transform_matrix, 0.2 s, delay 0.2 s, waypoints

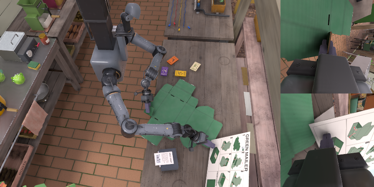R 732 -530 50, 85 -22 -47, 46 -10 88, 0. L 292 -302 31, 13 -72 -68, -43 -66 62, 7. Base. Camera 443 -996 1408, -14 52 -85, 99 12 -9
right matrix: 0.242 0.460 0.854 0.732 0.970 -0.105 -0.219 -0.530 -0.011 0.882 -0.472 0.050; gripper: 0.000
left matrix: 0.894 -0.429 0.127 0.292 -0.212 -0.657 -0.724 -0.302 0.394 0.620 -0.678 0.031; gripper: 0.007
base: 0.000 0.000 0.000

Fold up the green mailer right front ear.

right matrix: 0.244 0.463 0.852 0.732 0.970 -0.104 -0.221 -0.531 -0.014 0.880 -0.475 0.050; gripper: 0.005
left matrix: 0.892 -0.436 0.121 0.292 -0.218 -0.648 -0.730 -0.302 0.397 0.624 -0.673 0.032; gripper: 0.000
base: 0.000 0.000 -0.001
